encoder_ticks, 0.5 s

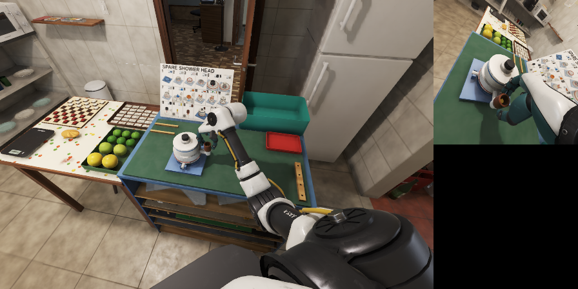R joints 26 15 94 32 -86 -25, 545 -266 126, -1 0 -100, 87 50 -1, 39, tips 14 19 124, 24 73 125, 7 73 125, -10 41 60, -22 41 54. Torso joints 439. Base. Camera 62 -43 701, 59 -33 -73, -48 -87 0
2339,2218,3118,2415,1064,1769,39,14,19,124,24,73,125,7,73,125,-10,41,60,-22,41,54,439,0,0,2048

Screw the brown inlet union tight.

2527,2242,2833,2644,849,1214,38,14,20,124,24,74,125,6,75,126,-10,41,64,-22,41,57,439,0,0,2048
